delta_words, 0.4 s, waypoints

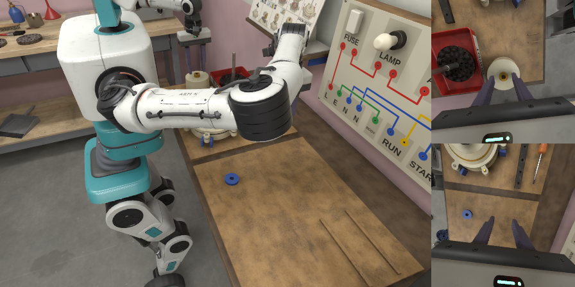R 173 495 622, 1 100 0, 95 -1 32, 50. L -95 545 1089, 0 100 0, -94 0 -33, 50. Base. Camera 649, -2 67 74, 100 2 0

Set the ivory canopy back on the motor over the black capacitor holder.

R right 0 L down 18 tipaway 0 B500500500
